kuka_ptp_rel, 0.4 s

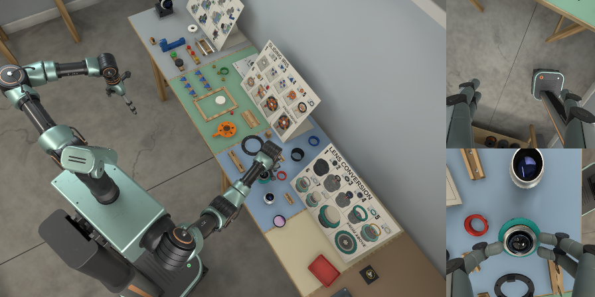R joints 40 -2 59 -2 -100 -150, 617 -214 54, 0 1 -100, -87 49 1, 48, tips 0 -33 129, 12 32 131, -12 31 130. L joints -6 105 120 -80 77 -61, 396 423 274, 0 0 -100, 0 -100 0, 126, tips 0 75 145, 12 -74 147, -12 -74 147. Torso joints 804. Base. Camera -11 -474 1535, 36 29 -88, 65 -76 1

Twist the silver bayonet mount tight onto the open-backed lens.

R: PTP_REL {A1 0.08, A2 -0.04, A3 -0.62, A4 -0.10, A5 0.44, A6 -0.16}
R: GRIP(48.0)
L: PTP_REL {A1 -0.04, A2 0.08, A3 -0.01, A4 0.05, A5 -0.07, A6 -0.01}
